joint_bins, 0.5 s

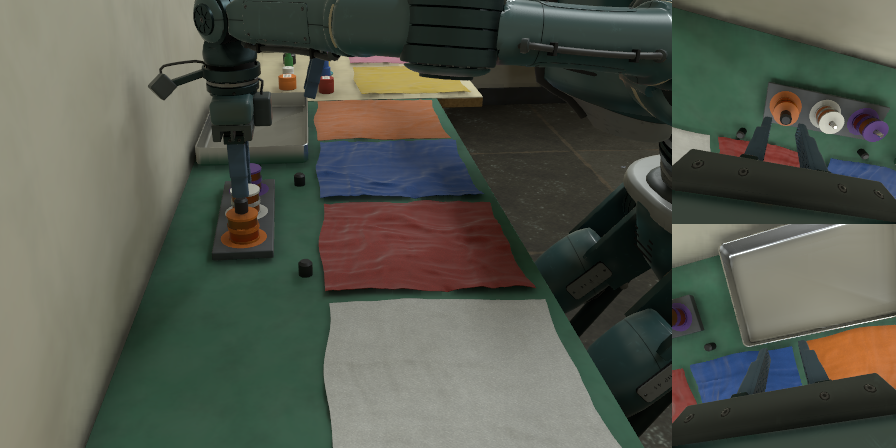R joints 90 62 -84 111 -99 86 -131, 477 -280 113, 25 0 -97, 1 -100 0, 40. L joints 99 17 -102 65 -78 86 -134, 570 103 97, -1 0 -100, 0 -100 0, 34. Torso joints 267. Base. Camera 476 939 449, -3 -89 -45, -100 4 -1

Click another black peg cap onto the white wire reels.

128 128 128 128 128 128 128 93 130 178 121 201 119 116 150 79 128 128 128 128
